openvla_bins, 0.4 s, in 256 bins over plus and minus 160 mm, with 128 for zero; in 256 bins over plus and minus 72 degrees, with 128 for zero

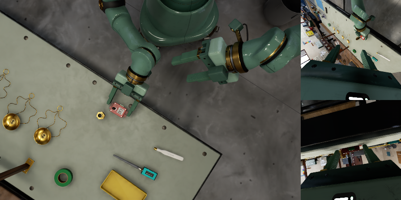R -107 24 927, -45 76 46, 86 51 -1, 71. L 86 -77 664, -78 12 62, 58 52 63, 65. Camera 942, 1 -6 -100

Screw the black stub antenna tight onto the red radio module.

135 117 116 128 128 128 172 128 128 128 128 128 128 150
